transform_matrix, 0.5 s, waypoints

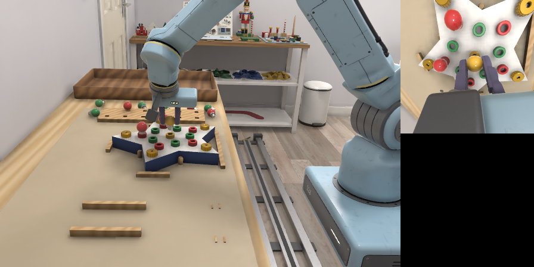R 550 -132 859, 1 -34 -94, -100 1 -1, 25. Base. Camera 497 737 1181, -4 -92 -38, -100 3 3
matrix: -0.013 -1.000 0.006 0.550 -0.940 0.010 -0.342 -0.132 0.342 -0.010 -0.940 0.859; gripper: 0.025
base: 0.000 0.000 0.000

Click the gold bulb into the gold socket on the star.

matrix: -0.014 -1.000 0.006 0.551 -0.940 0.011 -0.341 -0.132 0.341 -0.010 -0.940 0.853; gripper: 0.000
